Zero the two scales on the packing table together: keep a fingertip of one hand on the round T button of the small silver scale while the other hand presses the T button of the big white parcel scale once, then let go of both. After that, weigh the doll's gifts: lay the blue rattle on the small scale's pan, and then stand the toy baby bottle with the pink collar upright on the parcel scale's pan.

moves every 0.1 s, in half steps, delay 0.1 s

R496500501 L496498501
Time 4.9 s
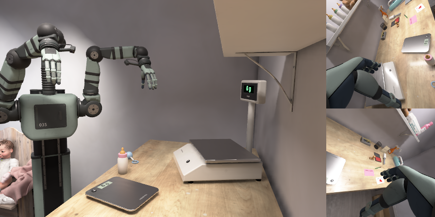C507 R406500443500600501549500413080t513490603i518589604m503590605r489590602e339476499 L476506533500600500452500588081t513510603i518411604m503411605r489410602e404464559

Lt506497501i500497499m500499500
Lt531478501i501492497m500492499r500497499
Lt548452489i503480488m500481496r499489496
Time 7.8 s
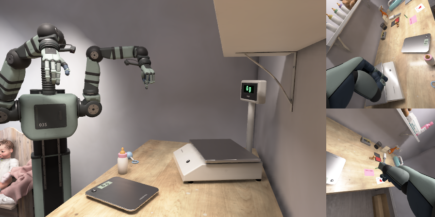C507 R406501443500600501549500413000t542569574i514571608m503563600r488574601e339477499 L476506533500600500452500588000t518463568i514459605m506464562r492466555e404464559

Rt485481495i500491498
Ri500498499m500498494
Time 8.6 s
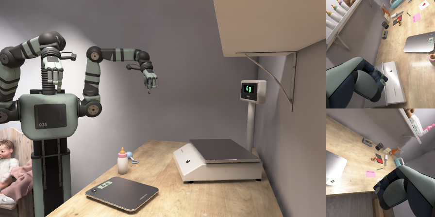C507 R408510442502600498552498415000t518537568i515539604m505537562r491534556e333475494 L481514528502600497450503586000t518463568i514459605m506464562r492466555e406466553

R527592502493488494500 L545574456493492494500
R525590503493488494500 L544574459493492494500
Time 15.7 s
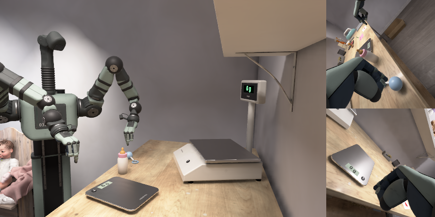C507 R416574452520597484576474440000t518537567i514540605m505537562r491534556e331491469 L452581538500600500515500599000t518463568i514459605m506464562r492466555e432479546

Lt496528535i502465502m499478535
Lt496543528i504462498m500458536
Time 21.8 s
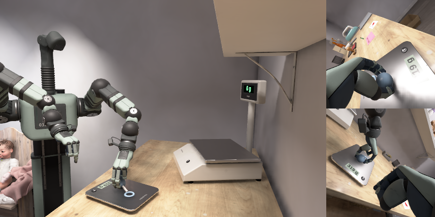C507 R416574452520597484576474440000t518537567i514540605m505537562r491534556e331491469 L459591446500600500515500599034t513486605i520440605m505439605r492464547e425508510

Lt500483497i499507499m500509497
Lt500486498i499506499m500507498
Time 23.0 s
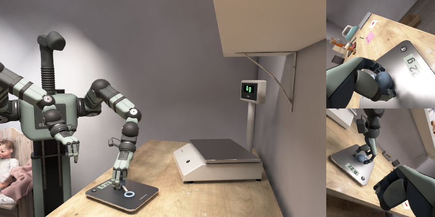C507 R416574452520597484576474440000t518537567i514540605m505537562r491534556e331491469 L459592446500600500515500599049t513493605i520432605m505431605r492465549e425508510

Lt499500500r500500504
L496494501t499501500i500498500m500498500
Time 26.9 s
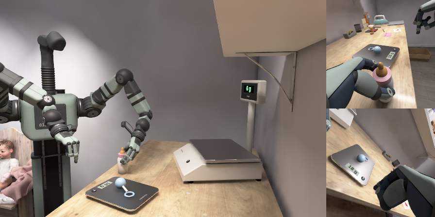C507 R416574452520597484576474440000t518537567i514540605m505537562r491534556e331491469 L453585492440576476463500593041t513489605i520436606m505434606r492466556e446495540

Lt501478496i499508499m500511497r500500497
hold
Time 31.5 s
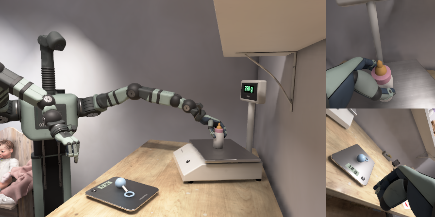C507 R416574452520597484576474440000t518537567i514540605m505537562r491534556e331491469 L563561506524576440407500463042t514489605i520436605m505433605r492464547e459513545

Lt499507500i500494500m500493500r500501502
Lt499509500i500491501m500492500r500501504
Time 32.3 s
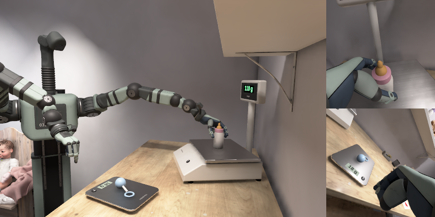C507 R416574452520597484576474440000t518537567i514540605m505537562r491534556e331491469 L563560506524576440407500463061t513498605i520424605m505424605r492466555e459512545

L474438538502500499500
L468432543
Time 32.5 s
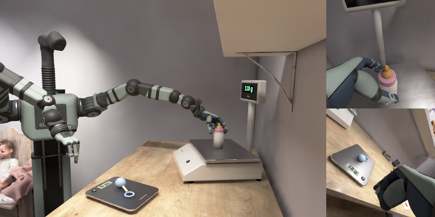C507 R416574452520597484576474440000t518537567i514540605m505537562r491534556e331491469 L561555510524576440407500463069t512502605i520420605m505420605r492466555e457507547

L457436539
L448442531e456436509
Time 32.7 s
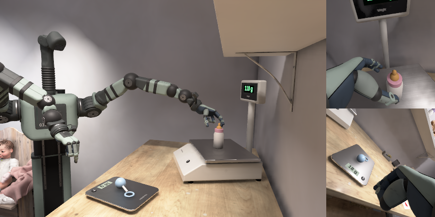C507 R416574452520597484576474440000t518537567i514540605m505537562r491534556e331491469 L558547514524577440407500463070t512502605i520419605m505419605r492466555e454500549

L448452525e456444503
L454464518
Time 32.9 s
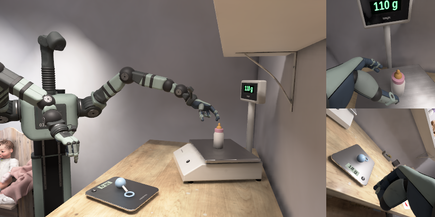C507 R416574452520597484576474440000t518537567i514540605m505537562r491534556e331491469 L552541517524576440407500463070t512502605i520419605m505419605r492466555e449492550

L472480511
hold
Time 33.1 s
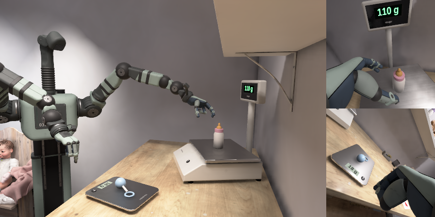C507 R416574452520597484576474440000t518537567i514540605m505537562r491534556e331491469 L548538519524576440407500463070t512502605i520419605m505419605r492466555e444486551

hold
hold
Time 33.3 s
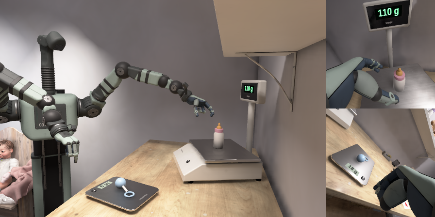C507 R416574452520597484576474440000t518537567i514540605m505537562r491534556e331491469 L547538519524577440407500463070t512502605i520419605m505419605r492466555e443485551

hold
hold
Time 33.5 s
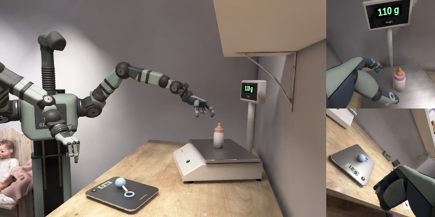C507 R416574452520597484576474440000t518537567i514540605m505537562r491534556e331491469 L548539519524577440407500463070t512502605i520419605m505419605r492466555e443485551

hold
hold
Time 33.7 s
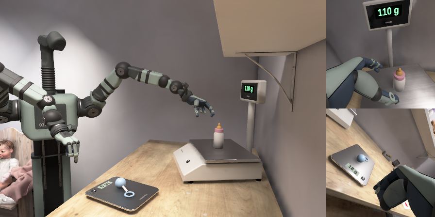C507 R416574452520597484576474440000t518537567i514540605m505537562r491534556e331491469 L547538519524577440407500463070t512502605i520419605m505419605r492466555e443485551

hold
L496498501
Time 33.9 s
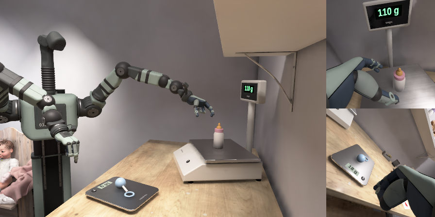C507 R416574452520597484576474440000t518537567i514540605m505537562r491534556e331491469 L547538519524577440407500463070t512502605i520419605m505419605r492466555e443485551

hold
hold
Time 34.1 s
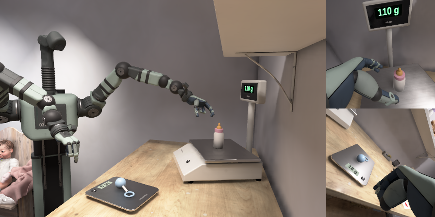C507 R416574452520597484576474440000t518537567i514540605m505537562r491534556e331491469 L547538519524577440407500463070t512502605i520419605m505419605r492466555e443485551

hold
hold
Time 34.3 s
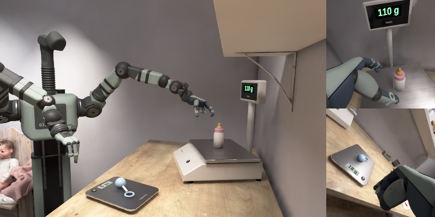C507 R416574452520597484576474440000t518537567i514540605m505537562r491534556e331491469 L547538519524577440407500463070t512502605i520419605m505419605r492466555e443485551

hold
hold
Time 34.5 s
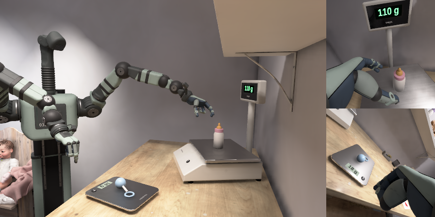C507 R416574452520597484576474440000t518537567i514540605m505537562r491534556e331491469 L547538519524577440407500463070t512502605i520419605m505419605r492466555e443485551

done
